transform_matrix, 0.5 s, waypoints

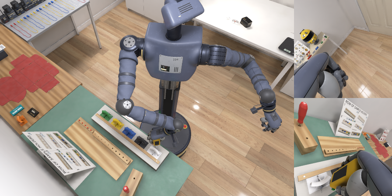R 417 -33 208, 1 -7 -100, 22 -97 7, 35, tips 9 17 124, 20 67 125, 4 69 126, -13 68 122, -28 87 110. L 302 566 343, 0 0 -100, -75 -67 0, 0, tips 21 -44 80, 18 -47 124, 6 -44 74, -10 -40 66, -22 -38 60. Base. Camera 897 37 1444, -53 -12 -84, -17 98 -3
right matrix: 0.976 0.215 0.012 0.417 0.216 -0.974 -0.070 -0.033 -0.004 0.071 -0.997 0.208; gripper: 0.035; thumb: 0.009 0.017 0.124; index: 0.020 0.067 0.125; middle: 0.004 0.069 0.126; ring: -0.013 0.068 0.122; little: -0.028 0.087 0.110
left matrix: 0.665 -0.746 0.004 0.302 -0.746 -0.665 -0.001 0.566 0.003 -0.003 -1.000 0.343; gripper: 0.000; thumb: 0.021 -0.044 0.080; index: 0.018 -0.047 0.124; middle: 0.006 -0.044 0.074; ring: -0.010 -0.040 0.066; little: -0.022 -0.038 0.060
base: 0.000 0.000 0.000

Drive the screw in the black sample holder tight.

right matrix: 0.980 0.200 0.011 0.415 0.200 -0.977 -0.067 -0.033 -0.003 0.068 -0.998 0.207; gripper: 0.020; thumb: 0.015 0.061 0.108; index: 0.020 0.043 0.117; middle: 0.005 0.054 0.120; ring: -0.012 0.060 0.120
left matrix: 0.664 -0.748 0.005 0.302 -0.748 -0.664 0.001 0.566 0.002 -0.004 -1.000 0.344; thumb: 0.022 -0.044 0.080; index: 0.017 -0.049 0.125; middle: 0.006 -0.043 0.074; ring: -0.010 -0.040 0.067; little: -0.023 -0.039 0.060
base: 0.000 0.000 -0.001
